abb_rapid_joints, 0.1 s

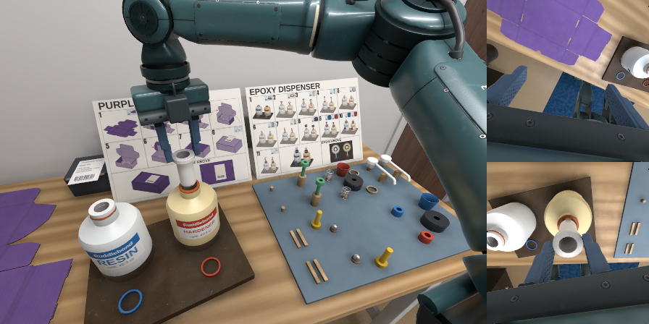R joints 116 15 -99 81 116 -92 56, 470 -30 263, -1 0 -100, 14 -99 0, 41. L joints -19 131 35 70 125 -111 15, 412 442 423, 0 0 -100, 16 -99 0, 110. Torso joints 346. Base. Head -19 36. Camera 112 -28 488, 76 -26 -59, -32 -95 0
T_ROB_R: MoveAbsJ [116.2,15.3,-99.4,81.1,115.6,-92.0,56.2], vmax, fine, tool0;
T_ROB_R: g_MoveTo 41.0;
T_ROB_L: MoveAbsJ [-19.1,131.2,35.1,70.0,124.8,-110.5,15.4], vmax, fine, tool0;
T_ROB_L: g_MoveTo 110.0;
Set_torso [345.6];
Set_base [0.0,0.0,0.0];
Set_head [-18.8,36.5];

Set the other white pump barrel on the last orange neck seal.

T_ROB_R: MoveAbsJ [115.8,15.5,-99.6,81.6,115.2,-91.5,56.4], vmax, fine, tool0;
T_ROB_R: g_MoveTo 33.2;
Set_head [-18.7,36.4];
